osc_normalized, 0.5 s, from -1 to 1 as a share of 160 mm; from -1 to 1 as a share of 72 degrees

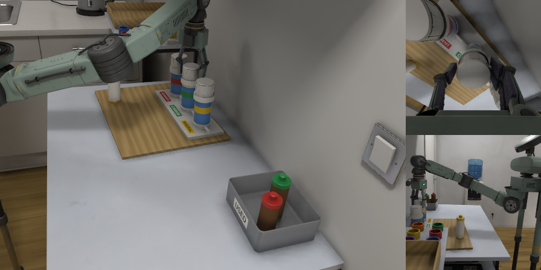R 813 34 170, 0 0 -100, 75 -66 0, 68. Base. Camera 424 -1065 652, 32 78 -53, 94 -33 8

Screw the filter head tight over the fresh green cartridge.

[0.000, -0.001, 0.004, 0.001, -0.001, 0.806, -0.14, 0.000, 0.000, 0.000]
